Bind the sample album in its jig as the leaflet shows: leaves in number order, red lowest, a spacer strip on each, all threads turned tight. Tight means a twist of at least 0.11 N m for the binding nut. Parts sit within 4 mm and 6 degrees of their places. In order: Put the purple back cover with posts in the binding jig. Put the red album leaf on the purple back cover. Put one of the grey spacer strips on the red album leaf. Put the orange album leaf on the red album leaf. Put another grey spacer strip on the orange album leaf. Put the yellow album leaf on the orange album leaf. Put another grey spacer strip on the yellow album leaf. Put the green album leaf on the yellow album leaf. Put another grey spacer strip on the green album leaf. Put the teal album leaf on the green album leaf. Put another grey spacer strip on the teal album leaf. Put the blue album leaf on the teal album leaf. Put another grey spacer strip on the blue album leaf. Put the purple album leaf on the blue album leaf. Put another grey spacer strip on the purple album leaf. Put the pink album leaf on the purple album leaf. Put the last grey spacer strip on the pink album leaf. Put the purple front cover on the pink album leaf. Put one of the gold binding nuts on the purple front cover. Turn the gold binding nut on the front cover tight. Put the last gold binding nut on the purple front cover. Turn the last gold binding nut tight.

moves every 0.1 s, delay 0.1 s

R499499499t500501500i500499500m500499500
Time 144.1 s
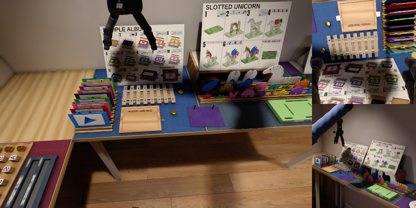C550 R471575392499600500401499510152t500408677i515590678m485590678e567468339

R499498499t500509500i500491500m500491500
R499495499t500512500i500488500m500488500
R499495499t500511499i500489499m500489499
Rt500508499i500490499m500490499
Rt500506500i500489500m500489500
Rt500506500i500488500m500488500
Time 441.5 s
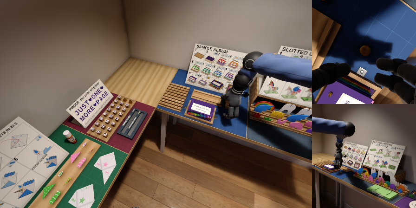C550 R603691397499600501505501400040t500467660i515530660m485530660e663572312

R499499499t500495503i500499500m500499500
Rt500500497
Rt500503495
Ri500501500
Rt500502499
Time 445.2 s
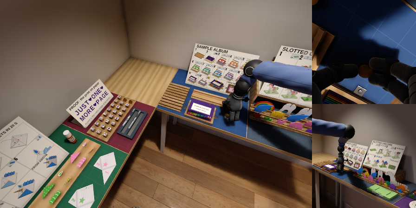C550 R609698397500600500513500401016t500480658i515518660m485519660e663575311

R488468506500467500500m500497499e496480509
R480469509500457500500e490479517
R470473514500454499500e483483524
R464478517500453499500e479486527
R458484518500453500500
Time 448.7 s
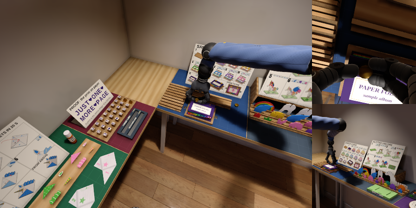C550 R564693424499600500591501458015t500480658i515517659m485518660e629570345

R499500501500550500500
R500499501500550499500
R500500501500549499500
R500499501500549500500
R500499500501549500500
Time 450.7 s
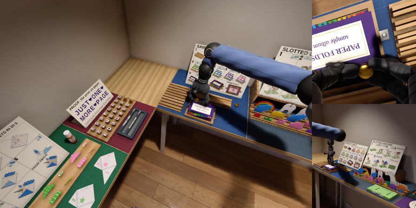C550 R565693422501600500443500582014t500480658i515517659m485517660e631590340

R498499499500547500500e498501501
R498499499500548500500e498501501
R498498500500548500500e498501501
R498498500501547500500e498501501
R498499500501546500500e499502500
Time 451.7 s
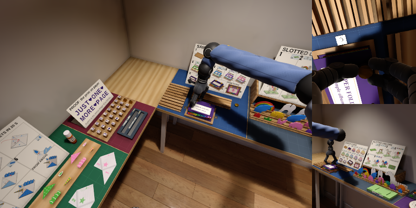C550 R564693423500600500564500577016t500479658i515517660m485517660e630590341

Rt500503499i500498499m500497498
Rt500501500i500499500m500499500
Rt500499500i500501500m500501500
Rt500498500i500502500m500502500
R499499499500500500500t500497500i500504500m500504500
Rt500496500i500506500m500505500
Rt500492500i500508500m500509500
Rt500495500m500507500
Ri500504500m500504500
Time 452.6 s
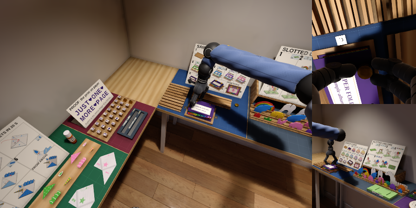C550 R564693423500600499564500577030t500472658i515524660m485525660e630590340

hold
hold
hold
R499497499500495500500
R500493500500477500500
R500490500500460500500
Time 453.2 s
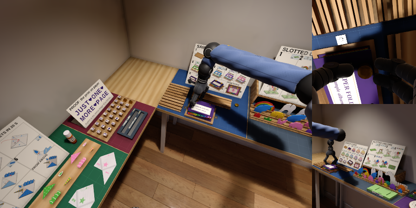C550 R564693423500600499558500582034t500471658i515527660m485527660e630589341

R500492499500454500500e501475506
R500495499500454500500e500472507
R500497499500455500500e499482505
R500499499500454500500
R501498500500453500500
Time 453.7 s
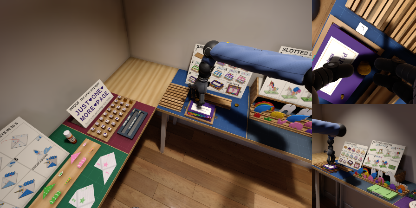C550 R565691423500600500475500597034t500471658i515527660m485527660e631578343

R500498500499452500500e497488504
R499498499499451500500
R499498499500451500500
R499498500500452500500
R500499500500452500500e497489503
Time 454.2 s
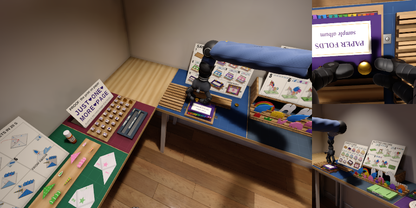C550 R565690423500600500407500537034t500471658i515527660m485527660e630572344

R499499500500452500500
R498498500500452500500
R498499499500452500500e495487505
R499498499500452500500
R499497500500452500500
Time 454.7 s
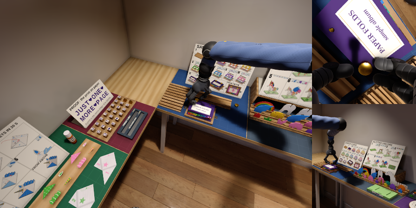C550 R565691423500600500414500448034t500471658i515527660m485527660e629563346

R499497500500452500500
R499499499500452500500e493485505
R498499499500453500500
R498498499500456500500e496496503
R498498499500458500500
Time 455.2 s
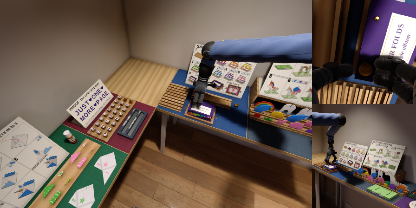C550 R565691424500600500489500401034t500471658i515527660m485527660e626557348

R499499499500456500500
R498498499500452500500
R499498498500450500500e491484505
R499498498500449500500
R499498498500449500500
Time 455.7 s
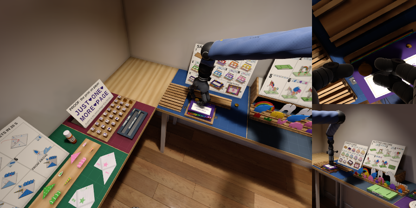C550 R564691423500600500571500429034t500471658i515527660m485527660e623549350

R499498498500450500500
R499499499500450500500e486483506
R499501498499450500500
R499502498500450500500t500504500i500499500m500498500
R499502498500465501500t500512500i500490500m500490500
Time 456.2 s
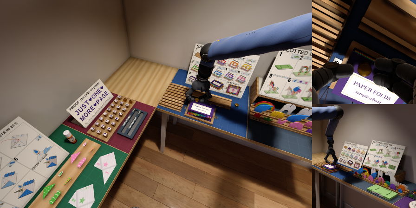C550 R564691423500600499598500519034t500471658i515527660m485527660e616538353

R499500499500486500500t500513500i500489500m500488500
Rt500510500i500488500m500489500
Rt500496499i500502500m500502500
Rt500498497i500503498m500502498
Rt500501496i500501497m500500497
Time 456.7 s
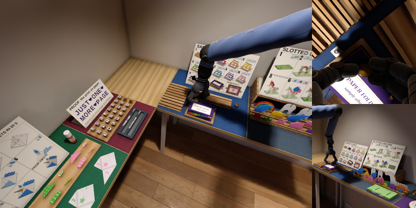C550 R564692423500600500592500540019t500478659i515519660m485519661e615537353

Ri500499498
R499498499500501500500t500506498i500496499m500496499
R499498499500515500500t500505499i500496500
R499498500500536500500
R500498500500548500500t500504499i500497500m500496499
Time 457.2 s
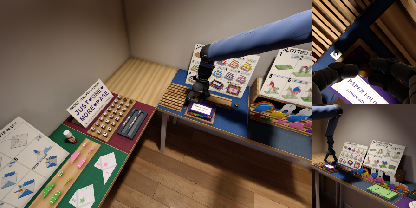C550 R564692423500600499599500514016t500479657i515518659m485518659e618541352

R500499500501551500500t500505498i500497499e510522497
R500499500501551500500i500496499
R499498501500550500500t500506498m500496499
R499499501500550500500
R499499500500551500500
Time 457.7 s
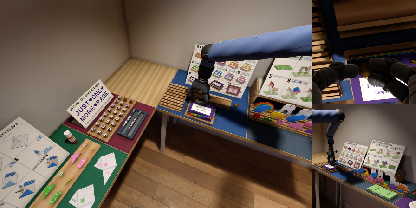C550 R564693424499600500568501426015t500480658i515517659m485518659e624552349

R500499500500551499500
R500499500500550499500
R500499499500549500500e503515499
R500499499500548500500
R499498499500548500500
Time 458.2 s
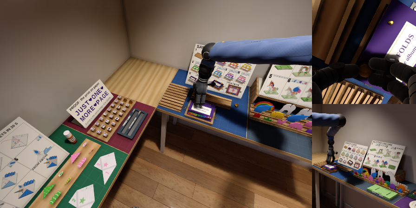C550 R565692424500600500479500402015t500481658i515518659m485518660e628560347

R499499499500548500500
R499499499500548499500
R499498499500549499500e500514499
R499499499501549500500
R499498499500548500500
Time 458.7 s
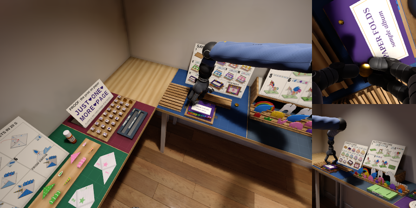C550 R565691423500600501409500459015t500481658i515518659m485518660e630568345

R499498499500548500500
R498499499500548500500e499514498
R498498499500548500500
R498499499500549499500
R498498499500549500500e498513500
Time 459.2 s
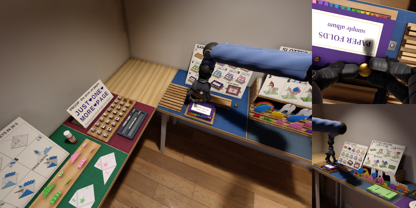C550 R565693423500600500413500549014t500480658i515518660m485517659e631577343

R498498500500548500500
R498498500500548500500
R498498500500548500500
R498498500501549500500e498512499
R498498500501549499500
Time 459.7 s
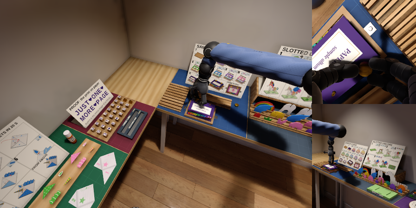C550 R565692423500600500487500599015t500480658i515517660m485517659e631583342

R498498500500548500500
R498498501500548500500e497511499
R498498501500546500500
R498498500500530500500
R498498500500511500500
